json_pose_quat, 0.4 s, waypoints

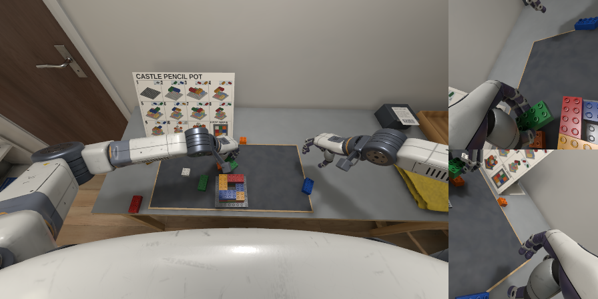R 426 -337 142, 0 0 -100, 87 49 0, 55, tips 14 12 125, 24 81 126, 6 82 125, -10 40 66, -22 39 59. L 446 -23 105, 0 0 -100, -64 77 0, 26, tips 15 -24 124, 24 -65 125, 6 -65 125, -10 -41 57, -22 -41 52. Base. Head -1 58. Camera 119 -1 696, 53 -1 -85, -2 -100 0
{"right": {"position": [0.426, -0.337, 0.142], "rotation": [0.001, -0.504, -0.864, 0.002], "gripper": 0.055, "thumb": [0.014, 0.012, 0.125], "index": [0.024, 0.081, 0.126], "middle": [0.006, 0.082, 0.125], "ring": [-0.010, 0.040, 0.066], "little": [-0.022, 0.039, 0.059]}, "left": {"position": [0.446, -0.023, 0.105], "rotation": [0.001, -0.337, 0.941, 0.000], "gripper": 0.026, "thumb": [0.015, -0.024, 0.124], "index": [0.024, -0.065, 0.125], "middle": [0.006, -0.065, 0.125], "ring": [-0.010, -0.041, 0.057], "little": [-0.022, -0.041, 0.052]}, "base": [0.000, 0.000, 0.000], "head": [-0.020, 1.010]}

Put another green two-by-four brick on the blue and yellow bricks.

{"right": {"position": [0.425, -0.337, 0.142], "thumb": [0.014, 0.011, 0.125], "index": [0.024, 0.082, 0.126], "middle": [0.006, 0.081, 0.125]}, "left": {"position": [0.367, -0.058, 0.114], "rotation": [-0.003, -0.086, 0.996, 0.003], "gripper": 0.012, "thumb": [0.017, -0.046, 0.117], "index": [0.023, -0.055, 0.122], "middle": [0.005, -0.055, 0.121], "ring": [-0.011, -0.042, 0.057], "little": [-0.022, -0.042, 0.051]}}
